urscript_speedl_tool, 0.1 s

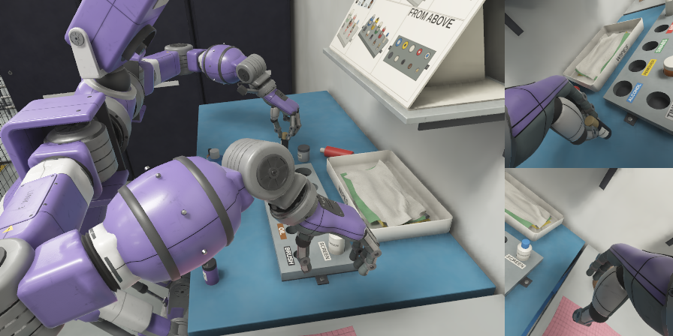R 88 419 396, 0 100 0, 99 0 16, 63, tips 15 8 124, 21 86 125, 4 85 125, -12 86 122. L 62 499 1000, 0 100 -1, -93 0 38, 11, tips 14 -32 124, 24 -58 126, 6 -57 125, -10 -40 59. Base. Camera 597, -4 52 85, 100 8 0

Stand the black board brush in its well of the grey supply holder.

speedl(in_tool([0.000, 0.000, 0.000, 0.00, 0.00, 0.00]), a=5) # right
rq_move(89) # right
set_thumb([0.000, 0.000, 0.000]) # right
set_index([0.000, 0.000, 0.000]) # right
set_middle([0.000, 0.000, 0.000]) # right
set_ring([0.000, 0.000, 0.000]) # right
speedl(in_tool([0.126, -0.040, -0.085, 0.00, 0.00, 0.00]), a=5) # left
rq_move(255) # left
set_thumb([0.000, 0.000, 0.000]) # left
set_index([0.000, 0.000, 0.000]) # left
set_middle([0.000, 0.000, 0.000]) # left
set_ring([0.000, 0.000, 0.000]) # left
set_base([0.000, 0.000, 0.00])
